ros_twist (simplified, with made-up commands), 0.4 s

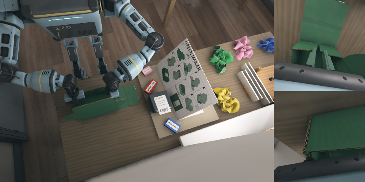R 521 -60 24, 48 -3 -88, -13 99 -11, 15. L 496 173 79, 5 0 -100, 99 13 5, 21. Base. Camera 862 177 1095, -34 13 -93, 20 98 7

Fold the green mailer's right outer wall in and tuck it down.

right_twist: {linear: {x: 0.000, y: -0.006, z: -0.019}, angular: {x: -0.03, y: -0.01, z: -0.01}}
right_gripper: {position: 0.018}
left_twist: {linear: {x: 0.000, y: 0.000, z: 0.000}, angular: {x: 0.00, y: 0.00, z: 0.00}}
left_gripper: {position: 0.021}
cmd_vel: {linear: {x: 0.000, y: 0.000}, angular: {z: 0.000}}
